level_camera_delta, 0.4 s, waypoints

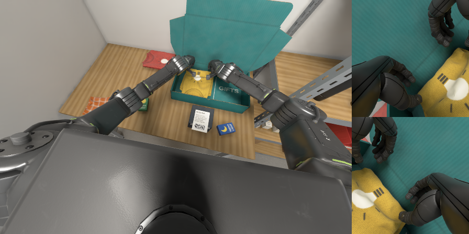R 208 539 544, -3 94 33, -10 -34 94, 25, tips 12 21 105, 18 58 105, 3 58 105, -10 58 102, -24 60 92. L 91 539 574, 15 94 30, -43 34 -84, 25, tips 13 -21 105, 18 -58 105, 3 -58 105, -11 -58 102, -24 -60 92. Base. Camera 1434, 0 91 40, 100 0 0

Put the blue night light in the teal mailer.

R500392501500500500499t500499500i500500500m500500500r500500500l500499500 L500392500500500500499t500500500i500500500m500499500r500501499l500500500 B500500500
